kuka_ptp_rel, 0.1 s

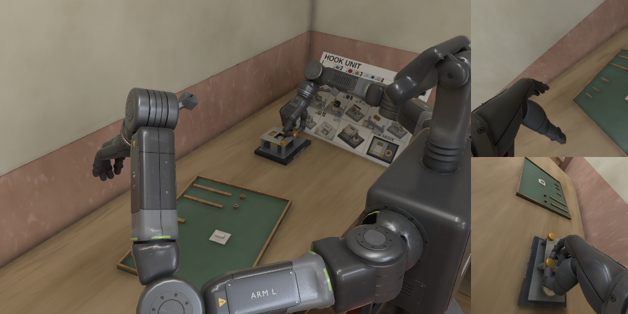R joints 78 49 -68 47 113 -86 -83, 554 -397 65, 0 0 -100, 22 98 0, 8, tips 17 30 107, 18 63 107, 7 44 64, -10 41 57, -21 40 52. L joints 88 57 -41 102 71 -106 33, 480 333 326, 0 0 -100, -100 0 0, 96, tips 15 12 123, 21 -106 124, 4 -106 125, -13 -107 122, -28 -104 102. Torso joints 287. Base. Camera -126 750 845, 53 -65 -55, -78 -63 -1

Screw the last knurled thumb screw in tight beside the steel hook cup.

R: PTP_REL {A1 -1.35, A2 4.00, A3 -0.54, A4 7.61, A5 -2.01, A6 7.74, A7 12.21}
R: GRIP(0.0)
R: SET_middle({middle_x 0.0, middle_y 0.7, middle_z -1.1})
R: SET_ring({ring_x -0.4, ring_y 0.9, ring_z -1.1})
